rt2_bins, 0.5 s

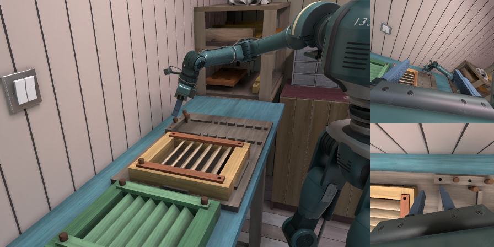R 513 -377 122, 34 -13 -93, -35 -94 0, 36. L 284 101 574, 59 -78 -18, -71 -62 35, 110. Base. Camera 713 720 529, -19 -90 -38, -97 22 -4

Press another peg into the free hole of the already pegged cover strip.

0 84 54 120 128 129 89 171 128 128 128 128 128 128 0 128 128 128
